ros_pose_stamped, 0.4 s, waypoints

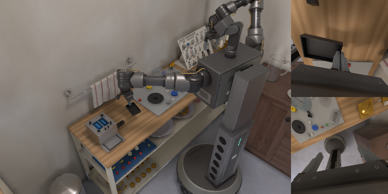R 372 -202 1177, 0 0 -100, 0 -100 0, 110. L 500 456 857, -1 -14 -99, 100 -4 0, 2. Base. Camera -698 1046 2094, 64 -39 -66, -55 -83 -4
right_pose: {position: {x: 0.3724, y: -0.2018, z: 1.1771}, orientation: {x: -1.000, y: 0.000, z: 0.000, w: 0.001}}
right_gripper: {position: 0.1100}
left_pose: {position: {x: 0.5005, y: 0.4562, z: 0.8573}, orientation: {x: 0.718, y: 0.693, z: -0.049, w: 0.047}}
left_gripper: {position: 0.0021}
base: {forward: 0.0000, left: 0.0000, turn_left: 0.000}

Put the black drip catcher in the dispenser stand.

right_pose: {position: {x: 0.3724, y: -0.1991, z: 1.1771}, orientation: {x: -1.000, y: 0.000, z: 0.000, w: 0.000}}
left_pose: {position: {x: 0.4996, y: 0.4585, z: 0.8569}, orientation: {x: 0.718, y: 0.693, z: -0.050, w: 0.048}}
left_gripper: {position: 0.0030}
base: {forward: 0.0000, left: 0.0000, turn_left: 0.057}
